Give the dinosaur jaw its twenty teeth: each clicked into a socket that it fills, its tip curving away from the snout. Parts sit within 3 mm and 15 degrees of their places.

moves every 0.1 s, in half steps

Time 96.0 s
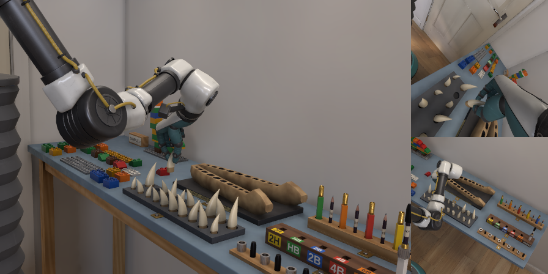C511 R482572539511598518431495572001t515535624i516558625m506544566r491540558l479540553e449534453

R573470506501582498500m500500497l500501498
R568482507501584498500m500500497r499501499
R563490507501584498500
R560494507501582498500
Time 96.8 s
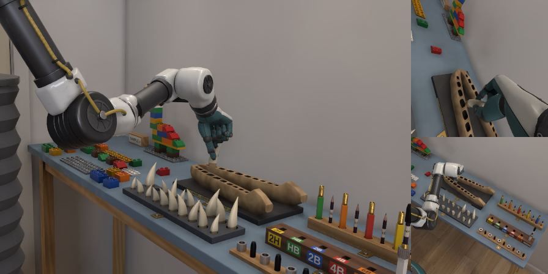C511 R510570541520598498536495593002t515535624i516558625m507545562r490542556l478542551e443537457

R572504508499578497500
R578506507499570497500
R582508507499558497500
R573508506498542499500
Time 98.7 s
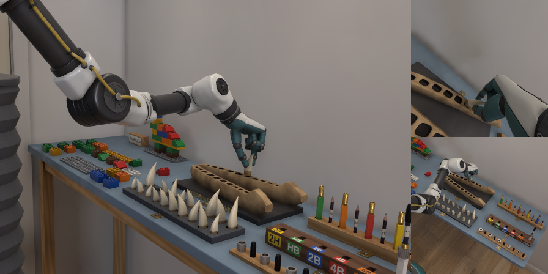C511 R531575541518598489579492561002t515535624i516558625m507545562r490542556l478542551e447529474

R497506501
R497508501
hold
R497500498
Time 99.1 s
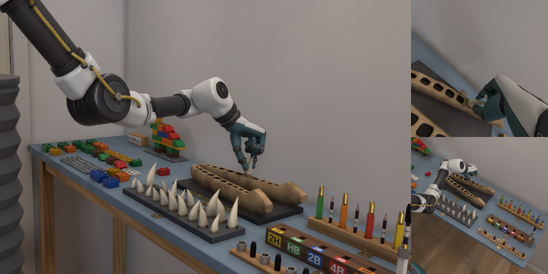C511 R531577541518598489579492561002t515535624i516558625m507545562r490542556l478542551e447529475

hold
hold
hold
R498506499501504498500t503521492i503480491m500500502r500500501l500500501
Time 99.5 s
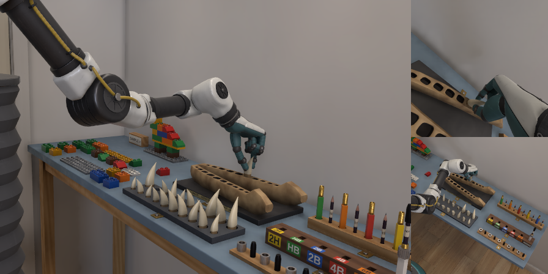C511 R531577541519598489579492560002t515535624i516558625m507545562r490542556l478542551e446529475

R497518498501508498500t505533484i506468482
R492528497500508500500t506539479i508463477m500500501
R491530496r500501500
R487542494m500500499r500501499
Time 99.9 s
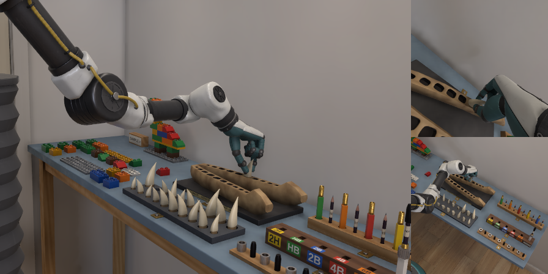C511 R531579541520597489581490557000t514537623i516558625m507545564r490543557l478542551e446529476

R487550491t506537479
R487550491t506536480l501500499
R488546492
R493528496
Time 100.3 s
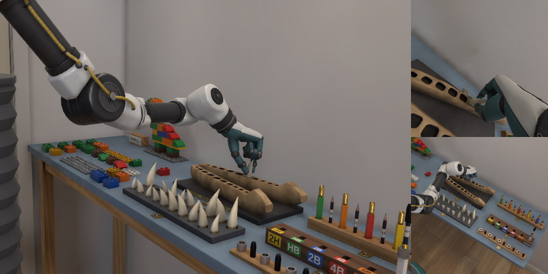C511 R530580541521597490581488557000t513540622i515561625m507545563r490543556l478542551e445530476

R498510499
R502496501
R502488501
R502486501
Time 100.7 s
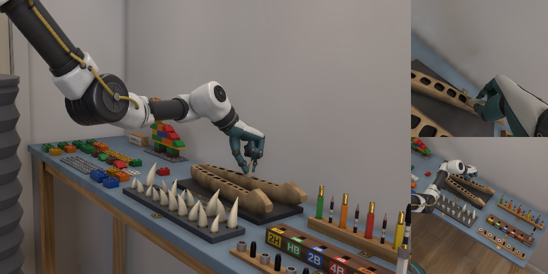C511 R531579541518598488582492557000t515538623i516559625m507545563r490543556l478542551e446529476

hold
R499488502
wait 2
Rt502520492i503479492
R499486502t500501500i500500501
R497484501t500498500i500503500
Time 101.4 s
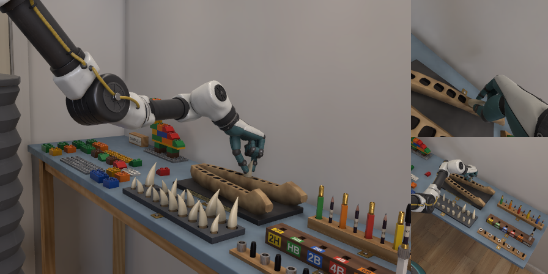C511 R531579541518598488582492557001t514536624i516559626m507545563r490543556l478542551e446529476

R498482499t500497499i500504499
R497476498500498500500t500498499i500504499
R497466493500494500500i500502500
R497446479502482501500t501496501m500500502r500500503l500499501
